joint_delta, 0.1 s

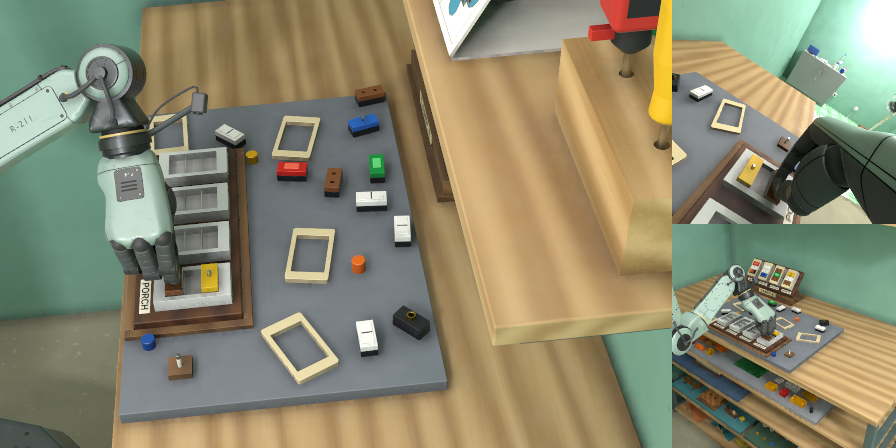R joints 2 1 113 -40 -110 84, 467 -142 78, 9 -2 -100, -18 -98 0, 0, tips 20 49 146, 23 63 147, 8 53 78, -13 50 70. Torso joints 687. Camera 460 -1171 1071, 16 72 -68, 96 -26 -5

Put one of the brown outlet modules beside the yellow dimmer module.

R500499475505512509500t500502499i500498500m500500498r500501498 T498
